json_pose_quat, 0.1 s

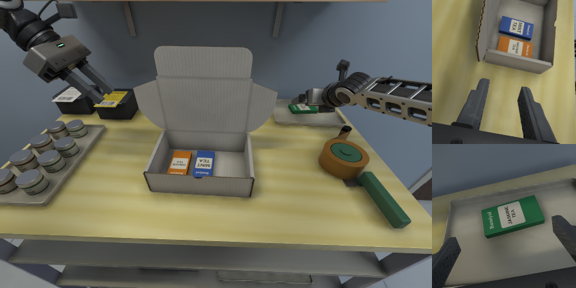R 722 -334 75, 79 0 -61, -2 -100 -1, 110. L 532 260 206, -6 -61 -79, -100 8 1, 36. Base. Head 0 41. Camera 124 0 408, 75 0 -66, 0 -100 0
{"right": {"position": [0.722, -0.334, 0.075], "rotation": [0.002, -0.897, 0.010, -0.441], "gripper": 0.110}, "left": {"position": [0.532, 0.260, 0.206], "rotation": [0.242, 0.645, -0.692, 0.217], "gripper": 0.036}, "base": [0.000, 0.000, 0.000], "head": [-0.001, 0.721]}

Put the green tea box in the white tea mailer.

{"right": {"position": [0.750, -0.345, 0.055], "rotation": [0.003, -0.884, 0.010, -0.468]}, "left": {"rotation": [0.242, 0.644, -0.692, 0.217]}}
